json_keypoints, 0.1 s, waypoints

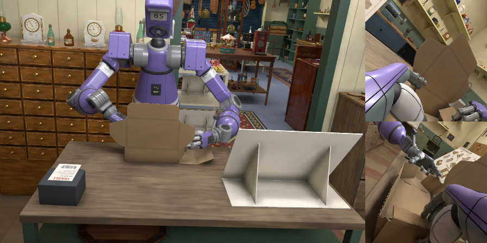R 460 -95 62, 5 18 -98, 28 94 19, 41, tips 15 19 125, 23 73 126, 6 76 125, -10 40 65. L 460 126 85, -4 -100 -9, -100 4 -7, 96, tips 15 12 123, 23 -104 125, 7 -106 125, -10 -41 66. Base. Camera 1776 22 630, -94 7 -33, 5 100 7
{"right": {"points": [454.7, -116.3, 180.0, 451.8, -123.4, 56.4, 468.5, -66.1, 67.7], "thumb": [14.9, 19.2, 124.7], "index": [23.5, 73.4, 125.7], "middle": [6.4, 76.4, 125.1], "ring": [-10.4, 40.3, 65.3]}, "left": {"points": [464.2, 245.9, 95.6, 402.0, 128.8, 81.1, 517.6, 123.9, 89.7], "thumb": [15.2, 11.9, 123.1], "index": [23.4, -103.6, 125.0], "middle": [6.6, -106.0, 125.1], "ring": [-10.1, -40.5, 65.9]}, "base": [0.0, 0.0, 0.000]}

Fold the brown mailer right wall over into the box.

{"right": {"points": [455.6, -116.1, 179.0, 452.2, -122.1, 55.7, 467.8, -67.3, 66.2], "thumb": [14.9, 20.7, 124.5], "index": [23.4, 73.3, 125.7], "middle": [6.3, 75.3, 125.0], "ring": [-10.4, 40.3, 65.4]}, "left": {"points": [464.1, 245.8, 90.8, 402.0, 128.8, 76.1, 517.6, 123.9, 84.6], "thumb": [14.9, 12.0, 123.3], "index": [23.3, -104.7, 124.3], "middle": [5.2, -106.2, 125.9], "ring": [-10.0, -40.4, 65.5]}, "base": [0.3, 0.1, 0.000]}
